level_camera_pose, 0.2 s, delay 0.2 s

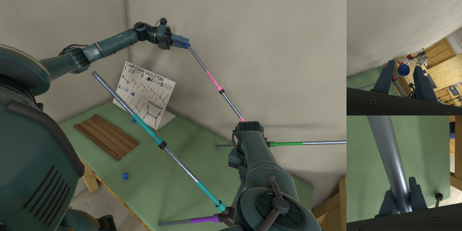R 296 501 295, 26 94 -20, 76 -33 -56, 18. L 70 186 749, 96 10 -26, -13 -66 -74, 35. Base. Camera 677, 5 61 79, 100 -8 0
R574625324526594480576467444018 L518546437596510474487434426035 B500500500

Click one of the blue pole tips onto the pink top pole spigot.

R573627324526594480576467444000 L510547439596511473486435425042
